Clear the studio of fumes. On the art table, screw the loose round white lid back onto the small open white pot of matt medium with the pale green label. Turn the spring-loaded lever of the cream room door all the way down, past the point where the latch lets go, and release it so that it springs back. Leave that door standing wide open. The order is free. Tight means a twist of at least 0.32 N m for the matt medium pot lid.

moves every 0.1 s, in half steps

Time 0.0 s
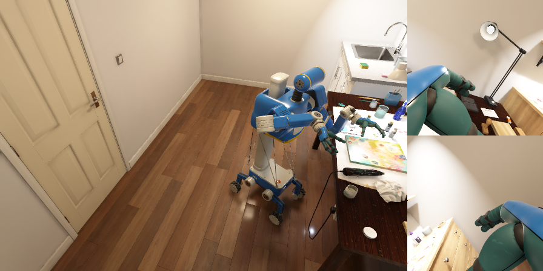C540 R678713476569524432430496428096t515488623i521606624m504606625e584698510 L762739529487531406402512517096t515512623i521394624m504394625e754802616

R500496503 L500498503
R500492503 L500492503
R500478503e500482500 L500478503e500482500
R499460504e500464500 L500460503e500464500
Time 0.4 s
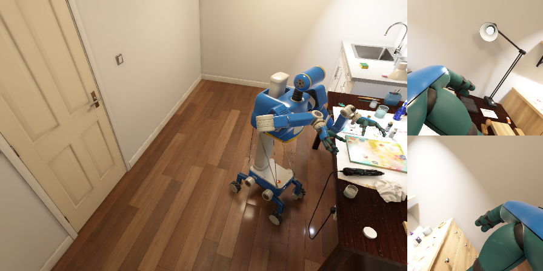C540 R678711476569524432430496428096t515488623i521606624m504606625e584697510 L762736528487531406402512517096t515512623i521394624m504394625e754800615

R497446503e500452500 L499448504e501452498
R499444504e500454500 L499444504e502450494
R500448503e500454500 L499448502e501452496
R500450503e502454501 L499452502e501454498
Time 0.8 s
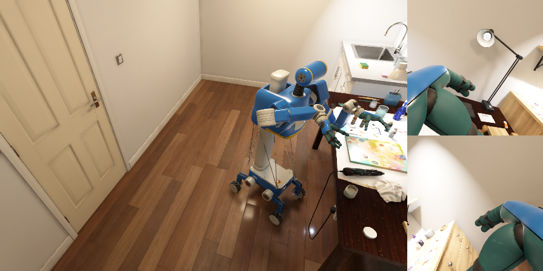C540 R678700476569524432430496428096t515488623i521606624m504606625e584688510 L762726528487532406402512517096t515512623i521394624m504394625e755790614

R500458503e500456500 L500458503e499460504
R499472504e501462498 L500472503e494470511
hold
hold
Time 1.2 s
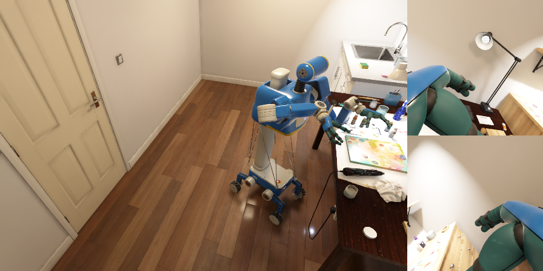C540 R678696477569524432430496428096t515488623i521606624m504606625e584680510 L762722529487532406402512517096t515512623i521394624m504394625e754784616

hold
hold
hold
L499496504 B501499499
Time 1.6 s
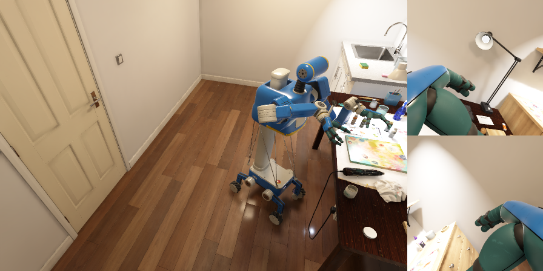C540 R678696476569524432430496428096t515488623i521606624m504606625e584681510 L762722528487532406402512517096t515512623i521394624m504394625e754784616

B504494494
B511485485
R497500495 B520473474
B526463465
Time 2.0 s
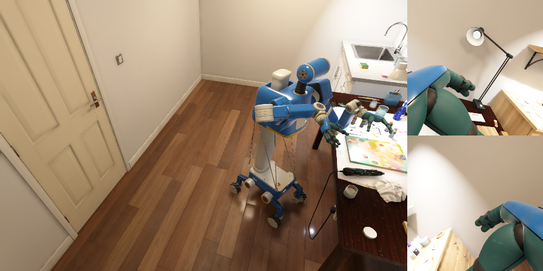C540 R670695468565524428426495433096t515488623i521606624m504606625e578681505 L757722515482531407403511523096t515512623i521394624m504394625e753784604

B531455458
B534451453
B535450452
B533452453
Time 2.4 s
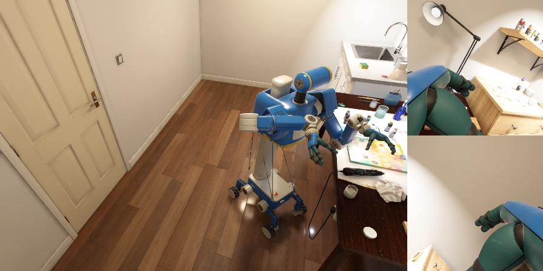C540 R640696439554525420418497444096t515488623i521606624m504606625e557681492 L733722473469532410408512536096t515512623i521394624m504394625e744784565

B530457458
B525465465
B520473473
B512484483
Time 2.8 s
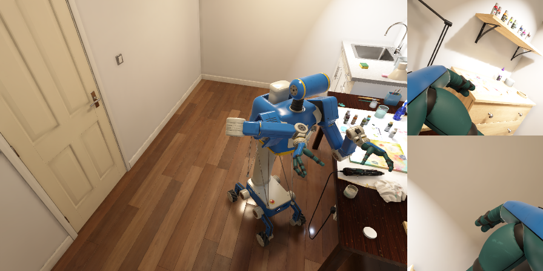C540 R618696423546525415412497452096t515488623i521606624m504606625e540680484 L714722448461532414411512545096t515512623i521394624m504394625e733784537

hold
hold
R503506508505500493500t500502501i500498501m500498500 L511500511500500500500t500498501i500502501m500502500 B500500500
R488528491514500482500t500505501i500495501m500495500 L504506500504500500500t500489501i500512501m500512500
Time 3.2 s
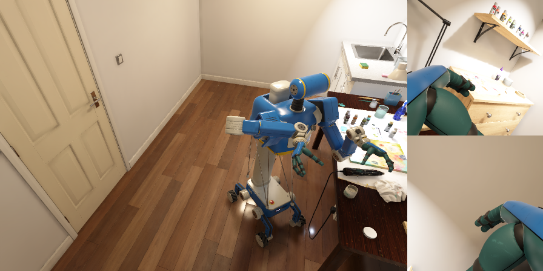C540 R618697424546525415412500452096t515489623i521604625m504605625e539680484 L715722449460532414412511545096t515511624i521396625m504395625e733784534

R468560472526500467500t500504501m500495500 L498514484508500497500
R457580466535502454500t500504501m500499500 L493518480511500494500t500494500i500505500m500505500
R458588475540504443500t500501500m500498500 L498522484513500494500t500499500i500499500m500501500
R467588485539504438500m500499500 L504522489513500494500t500493501i500504501m500503500
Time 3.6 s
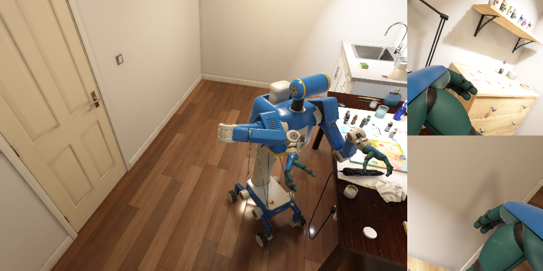C540 R611714418554528421419541459092t515493624i521601625m504602625e529692486 L714727445461540417412511546083t515502624i521404626m504404625e733783533

R477584493540506436500 L507524488513500494500t500498500i500502500m500503500
R486578497541508434500 L508526486513500494500t500494500i500503500m500501500
R493574502539510434500e469558531 L508526486515500495500t500502499i500499499
R500570506539510434500 L508526486515498495500t500502500
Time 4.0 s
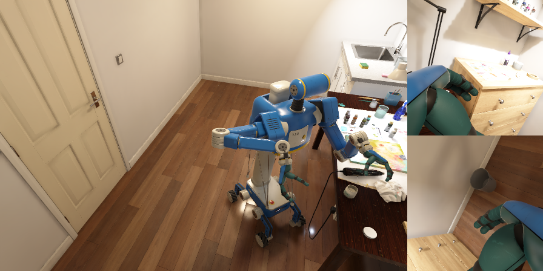C540 R608730417562522424446582480092t515493624i521601625m504601625e521707491 L716733442463550421412509547076t515498624i521407625m504406625e734782532

R505560510537510433500 L506524485513498494500
R510554513537512433500 L506524485513500494500
R516546515539514434500 L506524485513500494500
R522540515539514434500e490548520 L506524485513500494500
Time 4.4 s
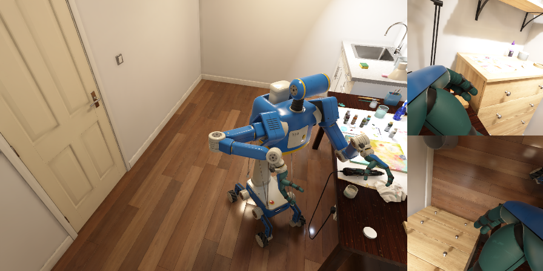C540 R611741419563513424491599509092t515493624i521601625m504601625e517718497 L717739438466558426413508548079t515500625i521407625m504406625e735781531

R525534514537514433500e495544519 L506526485513500494500
R526530515536514435500 L506524485513500494500
R528526515538514436500 L506524485513498494500
R531520514540514436500 L506524485513498494500
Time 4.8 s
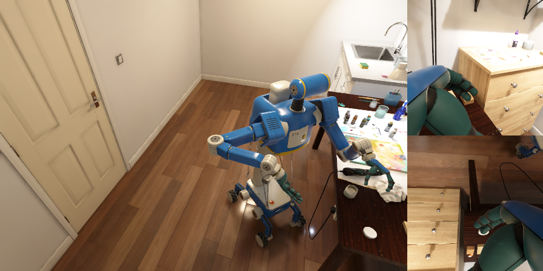C540 R616748421559506419538586534092t515493624i521601625m504601625e516728501 L718745435469566432412507548079t515500625i521407625m504406625e736779529

R534516511541512434500e503556510 L506526485513500494500
R534512511541512434500 L506526485513500494500
R533508509540514436500 L506524485513500494500
R535504509542514437500 L505524487513500494500e507486488
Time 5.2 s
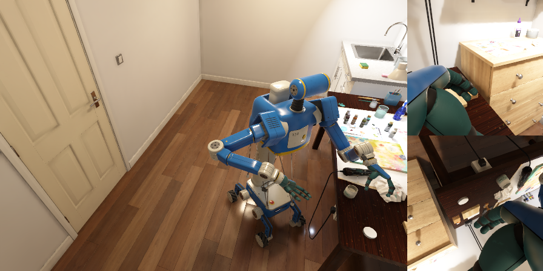C540 R622750422553504415574547548092t515493624i521601625m504601625e517741503 L719751431471574439413506549079t515500625i521407625m504406625e736777527

R535504509544512438500 L505526487513500494500
R536504508544510438500 L506526485513498494500
R535502505545510440500 L507524483513498494500
R535502503546510438500 L504524484513500494500
